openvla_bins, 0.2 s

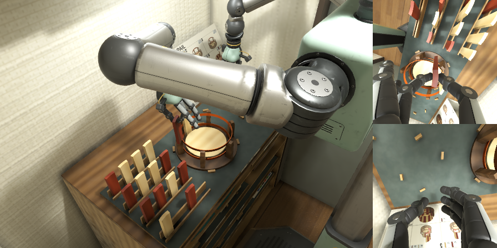R 207 -227 1323, 5 73 69, -69 52 -50, 24, tips 0 -22 145, 23 20 146, 0 20 146, -23 20 146. L -37 -19 1020, 16 75 64, -91 -13 38, 6, tips 0 14 144, 23 -87 141, 0 -9 146, -23 -78 145. Base. Camera 951, -5 -73 -68

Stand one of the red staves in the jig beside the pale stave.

128 128 128 128 128 128 49 128 128 128 128 128 128 128 128 128 128 128 128 129 99 160 128 121 122 0 128 128 128 128 128 128 128 128 128 128 128 128 128 128 128
